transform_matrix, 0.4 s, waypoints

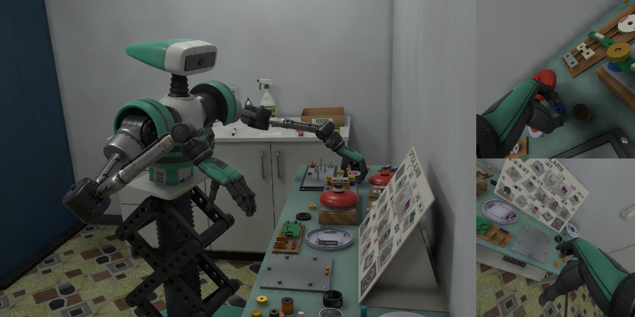R 431 -361 193, 0 0 -100, 100 9 0, 96, tips 15 -12 123, 21 106 124, 4 106 125, -13 107 122, -28 104 102. L 526 422 18, 0 0 -100, -96 -27 0, 25, tips 15 -27 124, 24 -67 125, 6 -67 125, -10 -40 66, -21 -39 59. Base. Camera 1020 -1348 648, -47 84 -28, 88 47 -7
right matrix: -0.091 0.996 0.005 0.431 0.996 0.091 -0.005 -0.361 -0.005 0.004 -1.000 0.193; gripper: 0.096; thumb: 0.015 -0.012 0.123; index: 0.021 0.106 0.124; middle: 0.004 0.106 0.125; ring: -0.013 0.107 0.122; little: -0.028 0.104 0.102
left matrix: 0.269 -0.963 0.003 0.526 -0.963 -0.269 0.002 0.422 -0.001 -0.003 -1.000 0.018; gripper: 0.025; thumb: 0.015 -0.027 0.124; index: 0.024 -0.067 0.125; middle: 0.006 -0.067 0.125; ring: -0.010 -0.040 0.066; little: -0.021 -0.039 0.059
base: 0.000 0.000 0.000

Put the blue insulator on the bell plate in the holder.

left matrix: 0.269 -0.963 0.003 0.526 -0.963 -0.269 0.002 0.422 -0.001 -0.004 -1.000 0.016; gripper: 0.019; thumb: 0.015 -0.031 0.124; index: 0.024 -0.063 0.125; middle: 0.006 -0.062 0.125; ring: -0.010 -0.040 0.067; little: -0.021 -0.039 0.060
